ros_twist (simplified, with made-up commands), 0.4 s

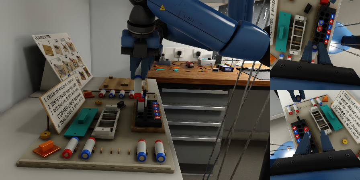R 430 -67 164, 32 70 -63, 94 -29 16, 33. L 435 84 182, 3 -36 -93, -100 -4 -1, 20. Base. Camera 430 685 312, 2 -96 -29, -100 -3 3

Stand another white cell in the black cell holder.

right_twist: {linear: {x: 0.032, y: -0.114, z: 0.004}, angular: {x: -1.07, y: 0.22, z: 0.47}}
right_gripper: {position: 0.033}
left_twist: {linear: {x: -0.026, y: -0.083, z: 0.027}, angular: {x: -1.12, y: -0.08, z: 0.27}}
left_gripper: {position: 0.000}
cmd_vel: {linear: {x: 0.000, y: 0.000}, angular: {z: 0.000}}
